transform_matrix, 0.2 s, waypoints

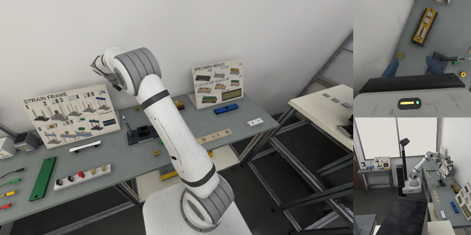R 701 152 235, 21 -41 -89, -89 -47 1, 76. Base. Camera -2 124 734, 63 -22 -75, -33 -94 0
matrix: 0.414 -0.885 0.212 0.701 -0.782 -0.465 -0.414 0.152 0.465 0.005 -0.885 0.235; gripper: 0.076
base: 0.000 0.000 0.000

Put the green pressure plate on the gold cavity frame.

matrix: 0.500 -0.827 0.258 0.686 -0.730 -0.562 -0.388 0.216 0.465 0.006 -0.885 0.245
